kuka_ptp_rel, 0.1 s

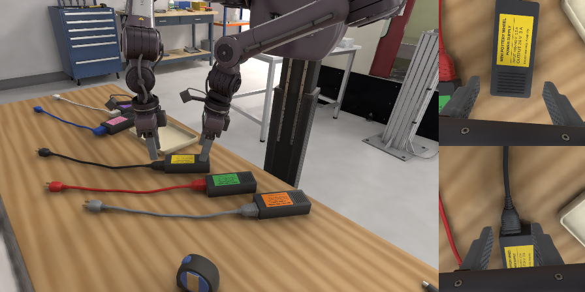R joints 95 35 -120 82 -62 12 14, 525 -210 67, -6 7 -100, -82 -57 1, 46. L joints 92 1 -116 90 -51 -6 123, 442 -103 66, 15 -21 -97, -82 -57 0, 76. Torso joints 764. Base. Camera 1008 268 472, -75 -42 -50, -51 86 4

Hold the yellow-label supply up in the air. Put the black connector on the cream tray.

R: PTP_REL {A1 -1.76, A2 -0.64, A3 -0.30, A4 -1.17, A5 1.37, A6 -0.70, A7 -0.26}
L: PTP_REL {A1 -1.85, A2 -1.23, A3 -1.09, A4 -2.45, A5 1.22, A6 -0.43, A7 -1.01}
SET_torso({t1 1.8})
